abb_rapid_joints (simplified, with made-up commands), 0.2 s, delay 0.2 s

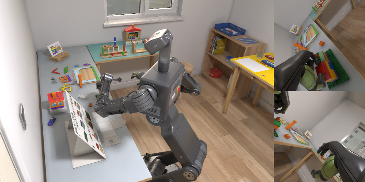R joints -39 31 10 131 -39 -31 60, 379 -382 110, 64 -30 -71, 73 -6 68, 55, tips 15 12 124, 24 81 125, 6 81 125, -10 40 66, -22 39 60. L joints 55 -1 -67 76 27 -70 23, 529 -122 87, 10 12 -99, -75 66 0, 16, tips 17 -25 107, 18 -67 107, 6 -45 64, -10 -43 57, -22 -42 52. Torso joints 396. Base. Camera -340 1080 1109, 36 -75 -56, -89 -45 3
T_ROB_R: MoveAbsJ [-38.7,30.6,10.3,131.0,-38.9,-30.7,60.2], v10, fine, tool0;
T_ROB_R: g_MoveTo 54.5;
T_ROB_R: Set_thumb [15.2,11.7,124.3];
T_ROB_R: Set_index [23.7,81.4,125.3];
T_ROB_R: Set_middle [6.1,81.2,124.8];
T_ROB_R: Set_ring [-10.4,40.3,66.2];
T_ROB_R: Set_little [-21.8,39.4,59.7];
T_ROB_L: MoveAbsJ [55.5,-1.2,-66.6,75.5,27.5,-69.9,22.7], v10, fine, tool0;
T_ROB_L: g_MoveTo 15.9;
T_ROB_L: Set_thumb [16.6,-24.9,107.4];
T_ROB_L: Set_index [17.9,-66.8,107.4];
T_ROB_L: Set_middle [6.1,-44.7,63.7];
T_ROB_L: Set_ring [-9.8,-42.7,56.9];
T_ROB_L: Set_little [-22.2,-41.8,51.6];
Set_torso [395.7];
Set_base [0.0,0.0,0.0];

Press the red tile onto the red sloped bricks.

T_ROB_R: MoveAbsJ [-38.7,30.5,10.3,130.9,-39.0,-30.6,60.2], v10, fine, tool0;
T_ROB_R: g_MoveTo 55.1;
T_ROB_R: Set_thumb [15.3,11.8,124.3];
T_ROB_R: Set_index [23.6,81.5,125.3];
T_ROB_R: Set_ring [-10.5,40.3,65.4];
T_ROB_R: Set_little [-21.5,39.4,59.7];
T_ROB_L: MoveAbsJ [58.3,-1.8,-70.0,73.7,29.4,-70.5,25.1], v80, fine, tool0;
T_ROB_L: g_MoveTo 1.1;
T_ROB_L: Set_thumb [16.6,-26.9,106.3];
T_ROB_L: Set_index [17.9,-62.9,106.5];
T_ROB_L: Set_middle [6.2,-43.9,66.0];
T_ROB_L: Set_ring [-9.8,-41.7,58.8];
T_ROB_L: Set_little [-21.2,-40.8,53.6];
Set_base [0.0,-0.3,0.0];
